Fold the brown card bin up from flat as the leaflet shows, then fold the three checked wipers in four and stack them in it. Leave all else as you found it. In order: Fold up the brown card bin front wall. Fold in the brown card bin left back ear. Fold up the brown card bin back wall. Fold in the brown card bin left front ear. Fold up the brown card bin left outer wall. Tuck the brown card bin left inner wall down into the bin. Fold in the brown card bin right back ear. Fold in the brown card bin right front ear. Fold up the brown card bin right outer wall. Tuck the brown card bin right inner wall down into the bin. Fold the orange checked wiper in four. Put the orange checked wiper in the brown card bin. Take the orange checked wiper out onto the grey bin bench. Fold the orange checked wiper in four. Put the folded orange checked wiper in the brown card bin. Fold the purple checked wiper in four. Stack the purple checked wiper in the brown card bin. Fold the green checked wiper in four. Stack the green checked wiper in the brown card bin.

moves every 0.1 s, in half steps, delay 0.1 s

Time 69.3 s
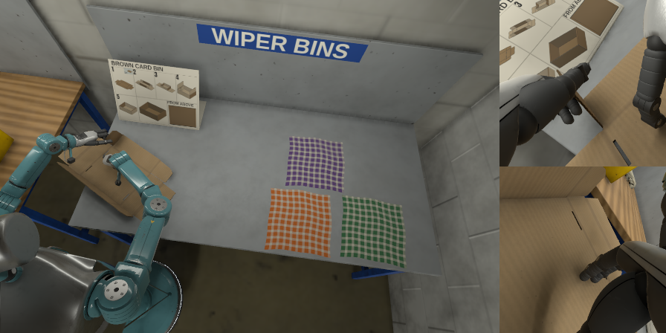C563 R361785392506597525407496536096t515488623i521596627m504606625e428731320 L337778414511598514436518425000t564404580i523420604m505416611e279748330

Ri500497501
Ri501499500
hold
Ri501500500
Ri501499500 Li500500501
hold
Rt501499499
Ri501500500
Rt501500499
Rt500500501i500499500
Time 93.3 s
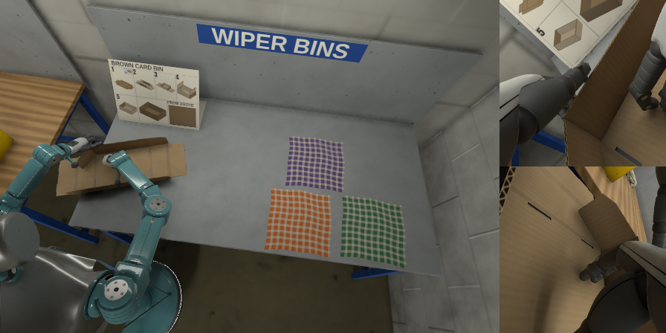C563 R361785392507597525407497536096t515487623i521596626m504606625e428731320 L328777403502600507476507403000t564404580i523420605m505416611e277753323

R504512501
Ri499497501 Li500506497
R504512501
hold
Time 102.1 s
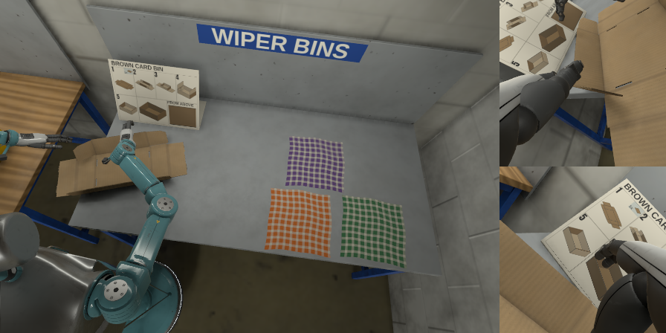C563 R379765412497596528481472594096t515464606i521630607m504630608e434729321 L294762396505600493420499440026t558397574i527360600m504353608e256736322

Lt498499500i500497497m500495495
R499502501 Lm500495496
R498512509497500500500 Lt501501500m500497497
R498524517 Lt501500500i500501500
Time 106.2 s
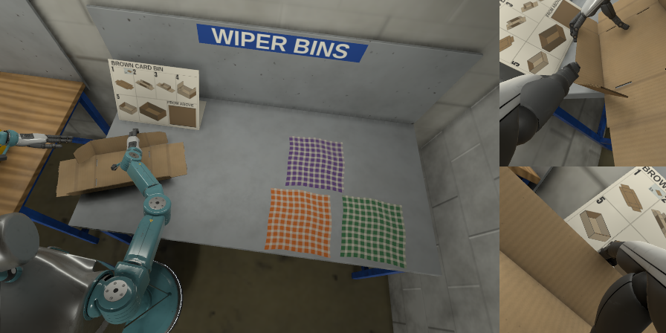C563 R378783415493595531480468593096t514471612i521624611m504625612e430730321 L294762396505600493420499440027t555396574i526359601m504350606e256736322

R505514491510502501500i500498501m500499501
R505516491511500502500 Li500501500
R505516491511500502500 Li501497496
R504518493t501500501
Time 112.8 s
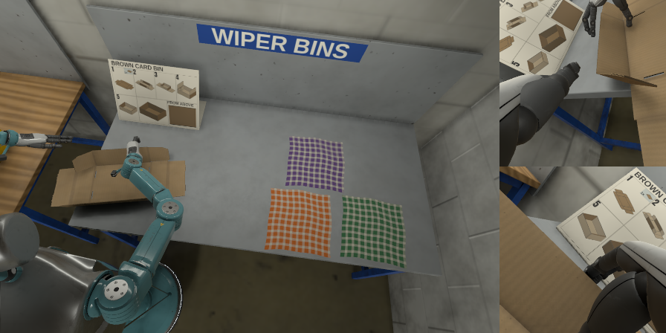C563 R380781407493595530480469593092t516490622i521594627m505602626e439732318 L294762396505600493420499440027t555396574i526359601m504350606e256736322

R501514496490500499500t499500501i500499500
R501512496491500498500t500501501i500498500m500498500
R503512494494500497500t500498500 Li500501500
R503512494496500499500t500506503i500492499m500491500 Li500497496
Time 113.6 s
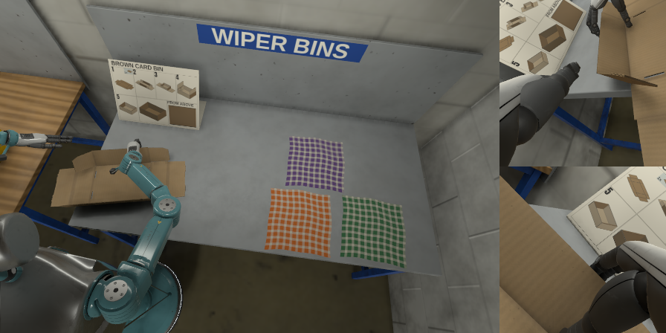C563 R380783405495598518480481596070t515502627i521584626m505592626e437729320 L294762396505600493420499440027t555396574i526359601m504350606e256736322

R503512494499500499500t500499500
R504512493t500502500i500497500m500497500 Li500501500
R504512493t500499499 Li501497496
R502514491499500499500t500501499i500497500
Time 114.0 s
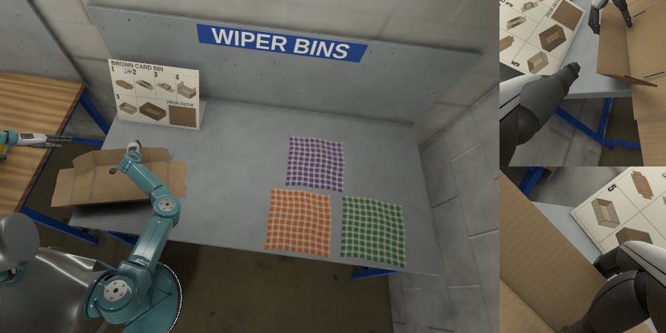C563 R381783404496599517479483596063t515506627i520581626m505589626e438729319 L294762396505600493420499440026t555396574i526361602m504350606e256736322

R504514493t500501499i500497500m500498500
R503512494500502500500t500501499i500496499m500497499
Rt500502499i500495499m500496499
R503512497500500500500t500502499i500495499m500496499 Li500501500
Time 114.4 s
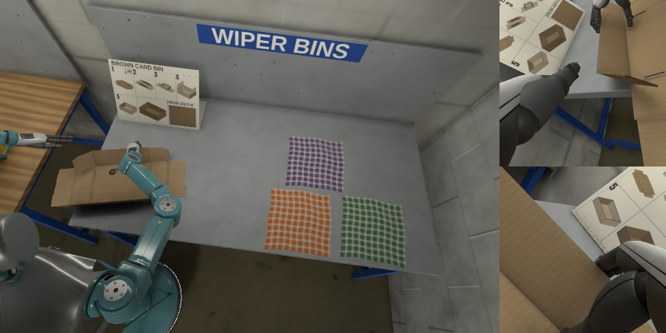C563 R381783403496599515480484597058t515509626i520578625m505586625e438730319 L294762396505600493420499440027t555396574i527359600m504350606e256736322

Rt501504499i500494500m500496500 Li500497496
Rt501506499i500493500m500495500 Li500497496
Rt501507499i500492500m500495500
Rt500508499i500491499m500493500
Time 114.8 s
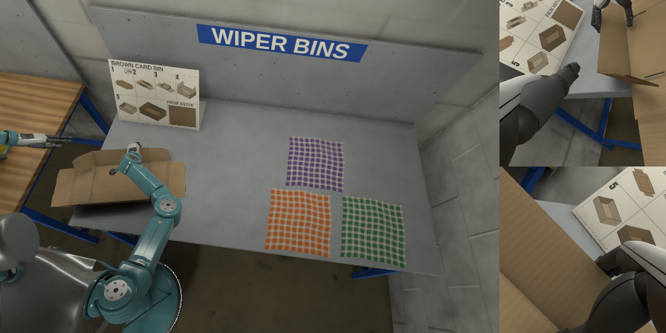C563 R381783402496599515480484597050t515512625i520574625m505581625e438730319 L294762396505600493420499440026t555396574i526360601m504350606e256736322

Ri500492500m500493500
Rt500502500i500495500
R503508497506500500500
R501508496510500501500t500499500
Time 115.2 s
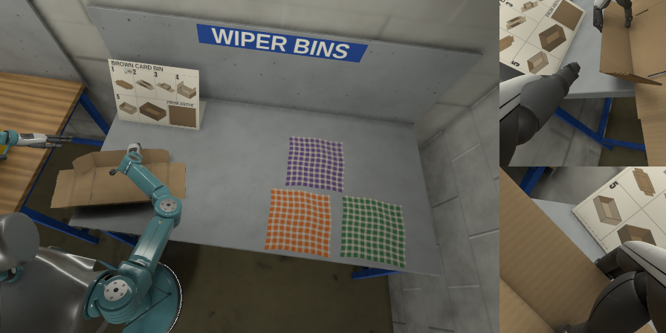C563 R381784403496599516480484597039t516516624i520568625m505573625e439730319 L294762396505600493420499440027t555396574i526360601m504350606e256736322

R501510496511500502500t499498500i501499500
R501512496514500502500
R503512494514500502500
R504514496513500501500t500498500
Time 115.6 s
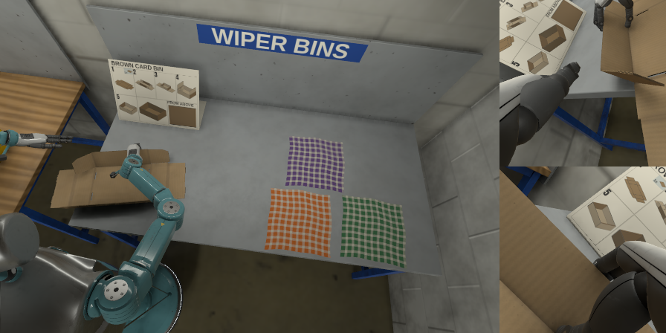C563 R381783402494597525480474595040t515516624i521568625m505573625e442733317 L294762396505600493420500440027t555396574i526360601m504350606e256736322

R503514497513500501500
R503514497514500502500
R503514497514500502500t500497501
R503514497514500502500
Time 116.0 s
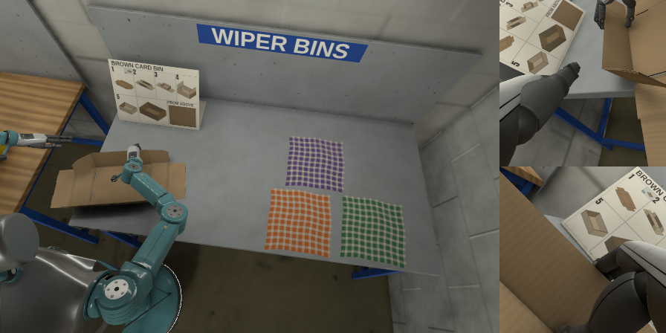C563 R381782402492594533481466592040t515515623i521568625m505573625e444736314 L294762396505600493420500440027t555396574i526360601m504350606e256736322

R503514497510500501500m499501501
Ri499500500
hold
hold
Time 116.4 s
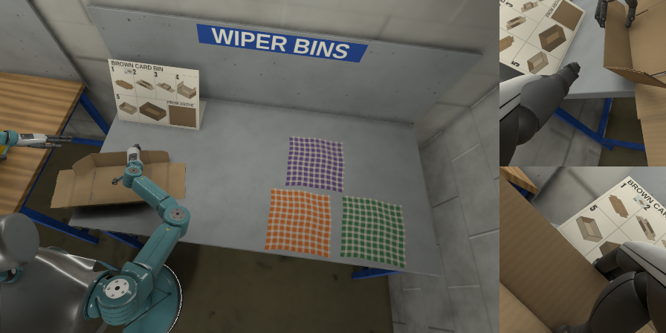C563 R381782401492592538481461590041t515515624i521568625m504574626e445738313 L294762396505600493420500440027t555396574i526359601m504350606e256736322

Lm500501500
Lm500497496
hold
Li500501500
Rt500498500 Li500497496
R504516498503502500500t500499500
R504516496506502500500i500501500
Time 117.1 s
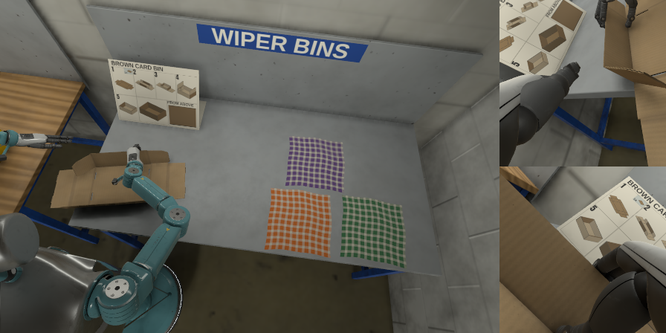C563 R381782401492592538481461590041t515516624i521569625m504574626e445738313 L294762396505600493420500440026t555396574i526361602m504350607e256736322

R504516496m500501500
R504516496504500501500t500500501m500499500
R504516496507500501500t500503500i500496499m500498499
R503516494t500507500i500493499m500496499 Li500501500
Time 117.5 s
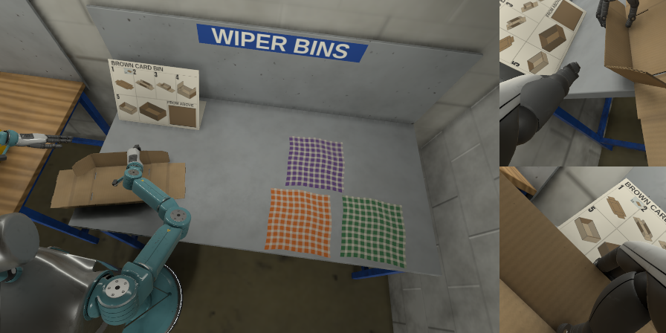C563 R381782401491591541481458589039t515518624i521571625m504574626e446740311 L294762396505600493420500440027t555396574i526359601m504350606e256736322

R503518494504502501500t501511499i500489498m500495499 Li501497496
R504518496504500501500t501512498i500489498
R504518493506500500500m500497499
R505518494506500500500t500505500i500496500m501500500
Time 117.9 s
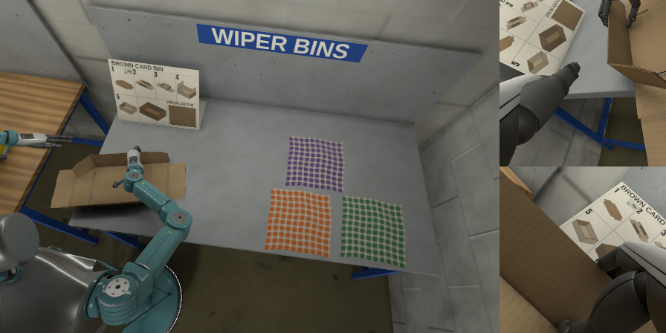C563 R381782399491590543482456588029t516523623i521565624m504569625e446742310 L294762396505600493420500440026t555396574i526360601m504350606e256736322

R504516496t500499501i500502501m500502501
R503516497506500500500 Li500501500
R503516497 Li500497496
Rt500497501i500498500m500501500 Li500497496
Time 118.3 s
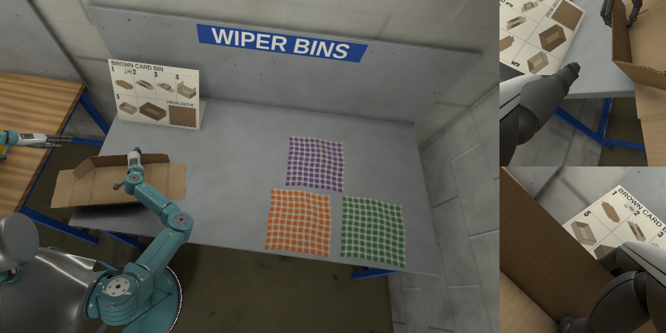C563 R382782399490588546482453586029t516525623i521568625m504570625e447743308 L294762396505600493420500440026t555396574i526361602m504350606e256736322

hold
hold
hold
L498510479500502500500
L492520455499504499500
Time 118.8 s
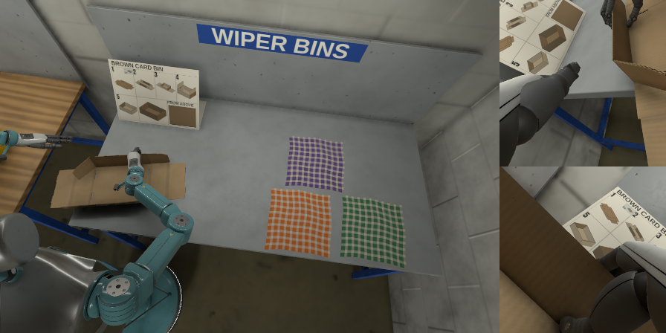C563 R382782399490588547482452586029t516525623i521568625m504571625e447743308 L294763394504600493419500441027t555396574i526360601m504350606e255737320

L488532435499508499500
L491540430499510499500
L495544439499510499500
L501546460497510497500
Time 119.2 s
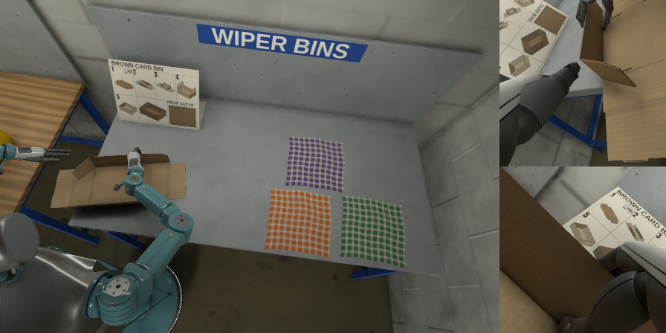C563 R382782399490588547482452586029t516525623i521568625m504571625e447743308 L292771380505600492416500446027t555396574i526360601m504350606e248739307

L508548483494514497500
L511548497494516497500
L515536498496514499500
L518518492496510499500
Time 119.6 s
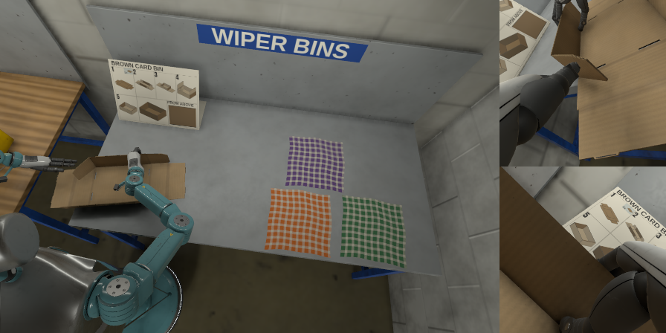C563 R382782399490588547482452586029t516525623i521568625m504571625e447743308 L295780377506599488411500455027t555396574i526360601m504350606e250743307

L520506481499506499500
L525502472
L525500472
L527498476
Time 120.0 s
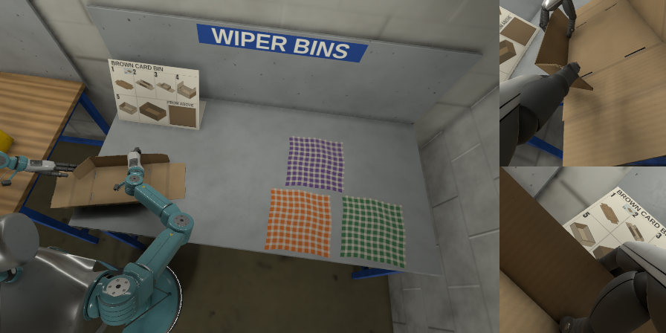C563 R382782399490588547482452586029t516525623i521568625m504571625e447743308 L299781372506599488409500458027t555396574i526359601m504350606e250744304

L529498480
L532498486
L535500488i501497496
L535500491i501497495
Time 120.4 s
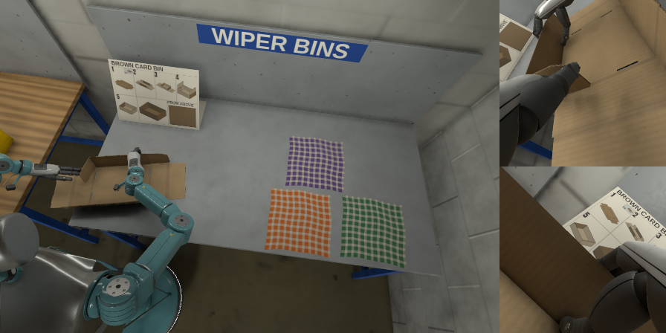C563 R382782399490588547482452586029t516525623i521568625m504571625e447743308 L306780368506599488409500457027t555396574i526359601m504350606e250745303

L534498493i501496495
L532498497i500500499m500496495
L531500504
L532500510m501496494
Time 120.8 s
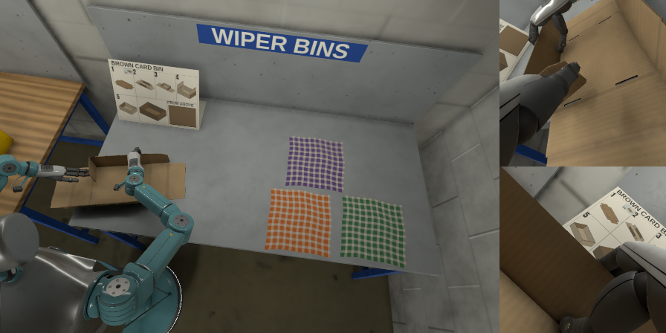C563 R382782399490588547482452586029t516525623i521568625m504571625e447743308 L313780367506599488410500457026t555396574i526361602m504350606e253747305

L529502516i501496495m501496494
L526502518i501495494m501496493
L521502516m501495492
L514502515m500495492
